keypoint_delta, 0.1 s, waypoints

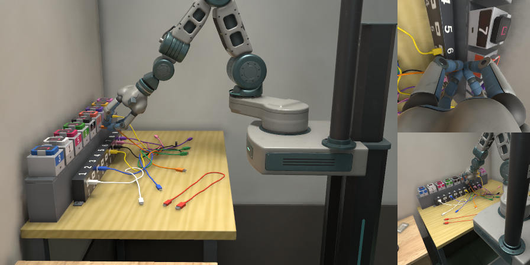R -297 348 1342, -71 71 1, -49 -50 71, 4, tips 0 -14 156, 11 0 155, 0 9 154, -13 0 156. Base. Camera 479, 0 27 96, 100 0 0

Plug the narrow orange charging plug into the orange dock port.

R493500499496497504501501498t500508496i490500495m500493497r512500494 B500500500
